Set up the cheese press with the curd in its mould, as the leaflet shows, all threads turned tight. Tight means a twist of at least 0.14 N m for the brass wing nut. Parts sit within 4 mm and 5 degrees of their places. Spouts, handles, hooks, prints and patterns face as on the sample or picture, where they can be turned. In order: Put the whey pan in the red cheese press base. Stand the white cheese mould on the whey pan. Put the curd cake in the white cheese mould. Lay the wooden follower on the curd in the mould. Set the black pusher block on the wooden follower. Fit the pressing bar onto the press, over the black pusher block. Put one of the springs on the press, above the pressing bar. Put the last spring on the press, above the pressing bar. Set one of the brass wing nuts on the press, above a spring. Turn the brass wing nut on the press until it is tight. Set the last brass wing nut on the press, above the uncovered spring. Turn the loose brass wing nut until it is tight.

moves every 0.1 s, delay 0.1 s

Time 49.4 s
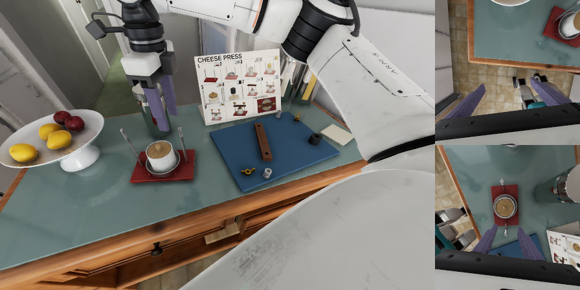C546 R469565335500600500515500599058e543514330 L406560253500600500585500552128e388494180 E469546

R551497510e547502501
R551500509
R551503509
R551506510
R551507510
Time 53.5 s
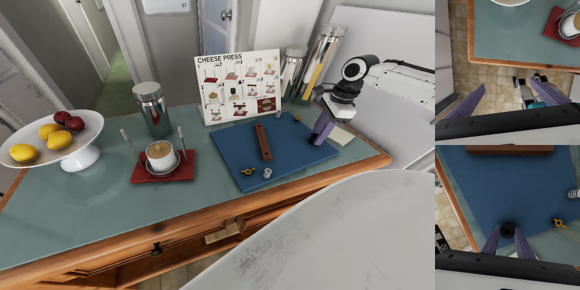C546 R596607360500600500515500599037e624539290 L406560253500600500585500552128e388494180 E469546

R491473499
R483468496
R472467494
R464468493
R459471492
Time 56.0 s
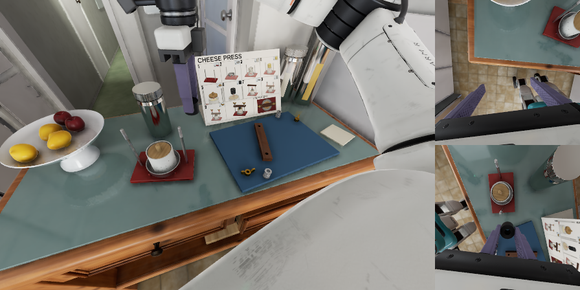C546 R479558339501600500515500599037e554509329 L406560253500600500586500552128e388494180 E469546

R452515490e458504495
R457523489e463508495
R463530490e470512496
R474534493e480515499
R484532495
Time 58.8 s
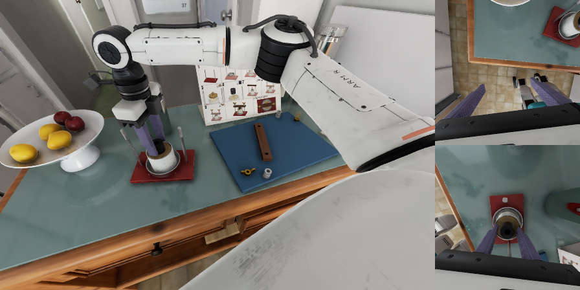C546 R453589332500600500515500599051e528522328 L406560253500600500585500552128e388494180 E469546

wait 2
R500492500
R501482501e501490498
R504471501e503483497
R510465501500502500500e508482498
R521464504500506500500e519483501
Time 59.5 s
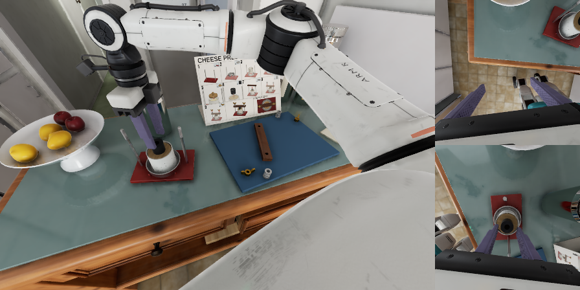C546 R455579333500600500515500599051e529518327 L406560253500600500585500552128e388494180 E469546

R532468506500510500500e529484503
R537476507500514500500e534488504
R537484508499516500500e535494504
R537490509499517500500e535496503
R538494510500517499500e535497501
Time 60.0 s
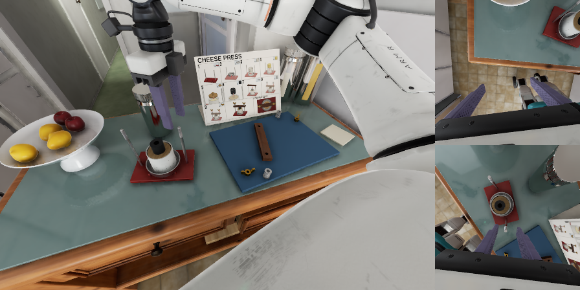C546 R472565336499600500538500593051e545511329 L406560253500600500585500552128e388494180 E469546

R539499510500517499500
R538502511499517499500
R537505512499517499500
R536508512500517500500
R536512513500517500500
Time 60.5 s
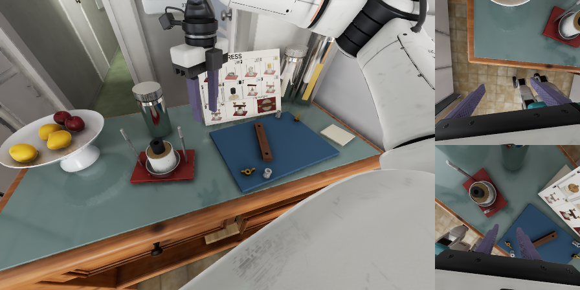C546 R493566342500600500566500575051e564512329 L406560253500600500585500552128e388494180 E469546

R536514513500517499500e531508495
R534515513500516499500e530507493
R533515513500516500500
R534516512500517500500
R534517512500517500500
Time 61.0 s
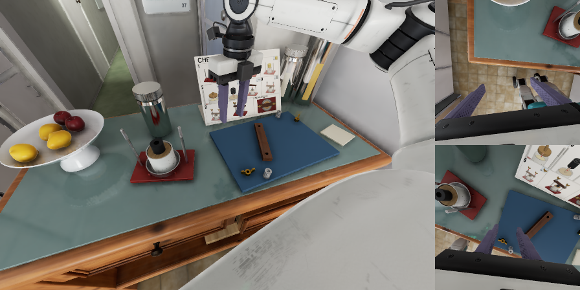C546 R512574349499600500586501551051e582517326 L406560253500600500585500552128e388494180 E469546

R533518513500517500500
R532519513500517499500
R532520512500517499500
R532521511500517500500
R531525511500516500500
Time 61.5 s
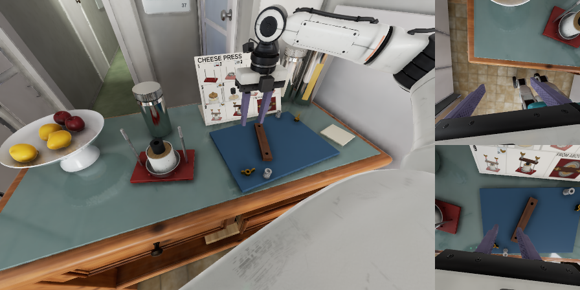C546 R530584356500600500598500520051e595524321 L406560253500600500585500552128e388494180 E469546

R530528511500514500500
R525530510500511499500e513508491
R518530507500507499500e508505494
R510524504
R504517501
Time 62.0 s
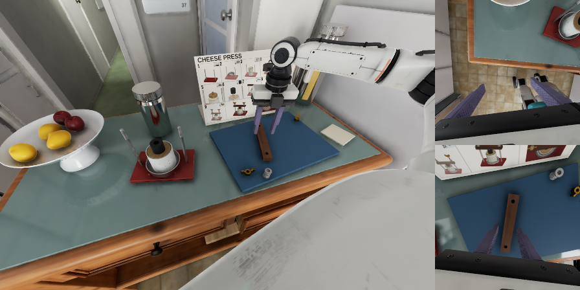C546 R544600361500600499600500499051e603530316 L406560253500600500585500552128e388494180 E469546

R501509500
hold
hold
R500506500
R500513500501500501491
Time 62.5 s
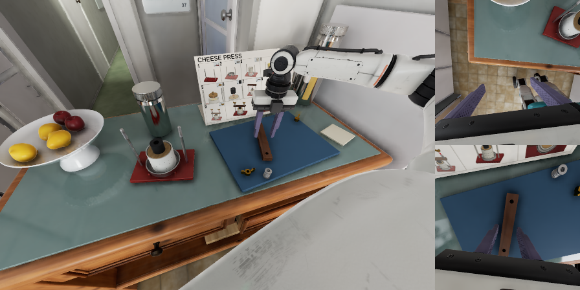C546 R544603361500600500600500499051e604531316 L406560253500600500585500552128e388494180 E469546

R500516500
R500514500500500500500
R500508500
hold
hold
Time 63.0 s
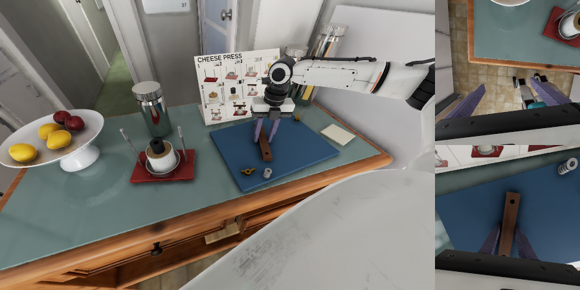C546 R544610361500600500600500499042e604532316 L406560253500600500585500552128e388494180 E469546

R500500500500500500485
hold
R500500500
hold
R500500500500500500494
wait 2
R500491500
R498481499
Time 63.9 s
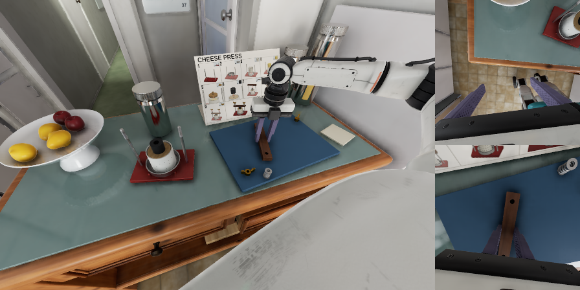C546 R544609361500600500600500499033e604532316 L406560253500600500585500552128e388494180 E469546

R491471498500498501500
R485465495500496500500
R478465493500491500500
R474468492500486500500
R473472492500484500500e483484510
